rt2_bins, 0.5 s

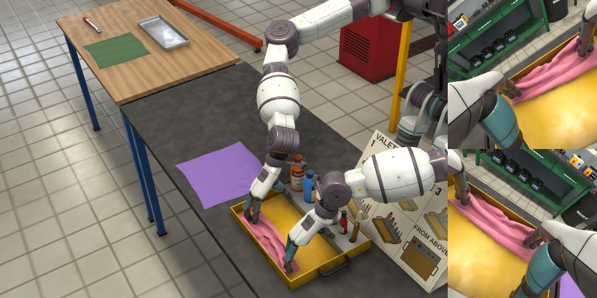R 803 22 40, -20 2 -98, 98 -8 -20, 119, tips 21 -15 152, 30 130 153, 6 133 154. L 825 239 37, -17 2 -98, -98 9 18, 119, tips 21 28 146, 30 -128 153, 6 -137 153. Base. Camera 1509 1013 1288, -38 -68 -63, -83 55 -9

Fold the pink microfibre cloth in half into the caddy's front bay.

0 136 126 151 128 128 128 0 128 128 128 128 128 128 128 128 128 136 126 151 128 128 128 0 128 125 129 128 127 128 128 127 127 128 128 128
